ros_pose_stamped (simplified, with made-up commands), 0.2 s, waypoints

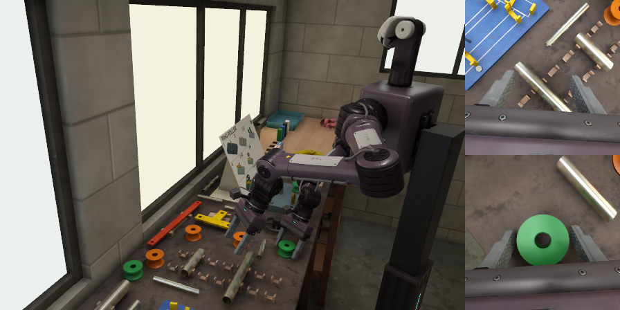R 227 274 21, 6 43 -90, 99 -13 0, 76. L 227 555 184, 20 43 -88, 91 -42 0, 76. Base. Camera -395 1213 822, 65 -66 -37, -70 -71 4
right_pose: {position: {x: 0.2273, y: 0.2742, z: 0.0208}, orientation: {x: -0.731, y: -0.644, z: -0.170, w: 0.147}}
right_gripper: {position: 0.0763}
left_pose: {position: {x: 0.2266, y: 0.5553, z: 0.1840}, orientation: {x: -0.819, y: -0.520, z: -0.205, w: 0.130}}
left_gripper: {position: 0.0760}
base: {forward: 0.0000, left: 0.0000, turn_left: 0.000}

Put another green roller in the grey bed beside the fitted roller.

right_pose: {position: {x: 0.2274, y: 0.2741, z: 0.0180}, orientation: {x: -0.731, y: -0.644, z: -0.170, w: 0.147}}
base: {forward: 0.0001, left: 0.0001, turn_left: 0.000}
